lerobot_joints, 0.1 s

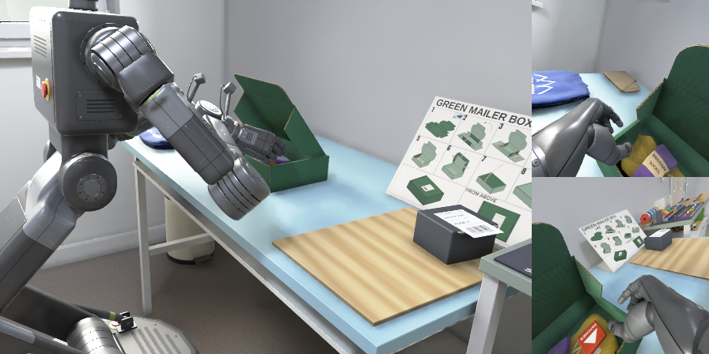R joints 36 34 -67 130 -21 -104 146, 450 -129 877, 75 34 -57, 41 -91 0, 19, tips 15 23 125, 15 70 125, 6 43 74, -10 41 66, -21 39 59. L joints 22 25 -53 130 -30 -99 132, 448 121 878, 75 -33 -58, -40 -92 0, 18, tips 15 -24 124, 15 -70 125, 7 -44 74, -10 -40 66, -21 -39 59. Torso joints 262. Base. Camera -265 -1150 1253, 53 78 -34, 84 -55 4
{"right_j1.pos": 36.0, "right_j2.pos": 33.7, "right_j3.pos": -67.0, "right_j4.pos": 130.3, "right_j5.pos": -20.7, "right_j6.pos": -104.4, "right_j7.pos": 145.9, "right_grip.pos": 20, "right_thumb_x.pos": 15.4, "right_thumb_y.pos": 23.1, "right_thumb_z.pos": 124.7, "right_index_x.pos": 14.9, "right_index_y.pos": 70.5, "right_index_z.pos": 125.1, "right_middle_x.pos": 6.3, "right_middle_y.pos": 43.1, "right_middle_z.pos": 74.3, "right_ring_x.pos": -10.0, "right_ring_y.pos": 40.5, "right_ring_z.pos": 66.0, "right_little_x.pos": -21.3, "right_little_y.pos": 39.1, "right_little_z.pos": 59.5, "left_j1.pos": 22.4, "left_j2.pos": 24.9, "left_j3.pos": -52.9, "left_j4.pos": 129.9, "left_j5.pos": -30.2, "left_j6.pos": -99.4, "left_j7.pos": 131.5, "left_grip.pos": 19, "left_thumb_x.pos": 15.1, "left_thumb_y.pos": -23.6, "left_thumb_z.pos": 124.2, "left_index_x.pos": 14.9, "left_index_y.pos": -70.0, "left_index_z.pos": 125.5, "left_middle_x.pos": 6.6, "left_middle_y.pos": -43.8, "left_middle_z.pos": 74.4, "left_ring_x.pos": -9.9, "left_ring_y.pos": -40.4, "left_ring_z.pos": 65.8, "left_little_x.pos": -21.4, "left_little_y.pos": -39.5, "left_little_z.pos": 59.0, "t1.pos": 262.0, "forward.pos": 0.0, "left.pos": 0.0, "turn_left.pos": 0.0}

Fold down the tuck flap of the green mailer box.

{"right_j1.pos": 35.8, "right_j2.pos": 36.1, "right_j3.pos": -66.5, "right_j4.pos": 131.7, "right_j5.pos": -19.4, "right_j6.pos": -101.9, "right_j7.pos": 145.7, "right_grip.pos": 20, "right_thumb_x.pos": 15.4, "right_thumb_y.pos": 23.3, "right_thumb_z.pos": 124.7, "right_index_x.pos": 14.5, "right_index_y.pos": 70.3, "right_index_z.pos": 125.9, "right_middle_x.pos": 6.2, "right_middle_y.pos": 43.4, "right_middle_z.pos": 73.9, "right_ring_x.pos": -10.1, "right_ring_y.pos": 40.6, "right_ring_z.pos": 65.7, "right_little_x.pos": -21.2, "right_little_y.pos": 38.6, "right_little_z.pos": 59.9, "left_j1.pos": 21.9, "left_j2.pos": 27.2, "left_j3.pos": -52.1, "left_j4.pos": 131.5, "left_j5.pos": -28.1, "left_j6.pos": -97.5, "left_j7.pos": 131.1, "left_grip.pos": 21, "left_thumb_x.pos": 15.0, "left_thumb_y.pos": -21.1, "left_thumb_z.pos": 124.2, "left_index_x.pos": 14.9, "left_index_y.pos": -72.3, "left_index_z.pos": 125.4, "left_middle_x.pos": 6.5, "left_middle_y.pos": -44.0, "left_middle_z.pos": 74.5, "left_ring_x.pos": -9.9, "left_ring_y.pos": -40.5, "left_ring_z.pos": 65.7, "left_little_x.pos": -20.9, "left_little_y.pos": -39.6, "left_little_z.pos": 58.7, "t1.pos": 262.0, "forward.pos": 0.0, "left.pos": -0.1, "turn_left.pos": 0.0}
